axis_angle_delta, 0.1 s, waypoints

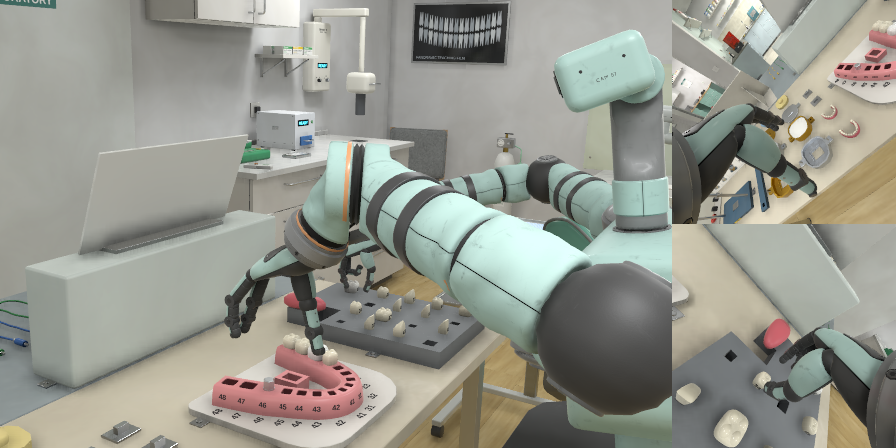R 617 -285 97, 0 1 -100, 100 3 0, 21, tips 13 16 104, 13 62 105, 5 37 62. L 348 370 267, 0 0 -100, -100 0 0, 81, tips 13 10 103, 18 -89 104, 3 -90 105. Base. Camera -63 947 556, 50 -84 -23, -86 -52 2

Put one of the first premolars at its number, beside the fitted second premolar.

right position: 0.2 -0.6 -1.3; rotation: -0.26 -0.06 -0.96 2.6; gripper: 2.1; thumb: 0.0 0.0 0.0; index: 0.0 0.0 0.1; middle: 0.0 0.0 0.0
left position: 0.0 0.1 0.0; rotation: -0.48 0.82 0.31 0.2
base: 0.0 0.0 0.0
